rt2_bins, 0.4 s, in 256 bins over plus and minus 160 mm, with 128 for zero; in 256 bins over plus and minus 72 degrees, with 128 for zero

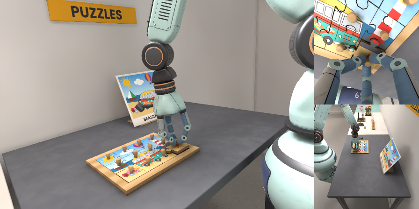R 311 14 43, -11 -6 -99, -29 -95 9, 8, tips 0 -10 146, 12 7 146, -10 6 146. Base. Camera 52 515 292, 51 -83 -23, -86 -51 -8

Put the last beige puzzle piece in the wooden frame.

0 128 128 121 128 128 128 255 128 128 128 128 128 128 128 128 128 128 128 128
